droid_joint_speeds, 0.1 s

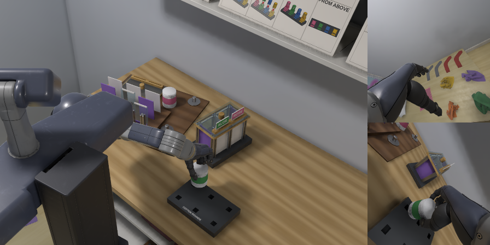R joints 75 53 89 118 -17 -99 -96, -148 -501 114, -26 -2 -97, 5 -100 1, 33, tips 15 14 125, 15 80 126, 6 45 63, -10 42 56, -22 42 51. L joints -58 79 38 76 -59 -98 0, 544 -43 337, 0 0 -100, -100 0 0, 96, tips 15 12 123, 21 -106 124, 4 -106 125, -13 -107 122, -28 -104 102. Torso joints 577. Base. Camera -668 465 1292, 39 -64 -66, -85 -53 1

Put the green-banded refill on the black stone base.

[0.73, 0.02, -0.07, -0.15, 0.02, -0.04, -0.08, 0.81, 0.000, 0.000, 0.000, 0.000, 0.000, 0.000, 0.000, 0.000, 0.000, 0.000, 0.000, 0.000, 0.000, 0.000, 0.000, 0.01, 0.01, 0.00, -0.01, 0.00, 0.00, 0.00, 0.00, 0.000, 0.000, 0.000, 0.000, 0.000, 0.000, 0.000, 0.000, 0.000, 0.000, 0.000, 0.000, 0.000, 0.000, 0.000, -0.005, 0.000, 0.000, 0.00]
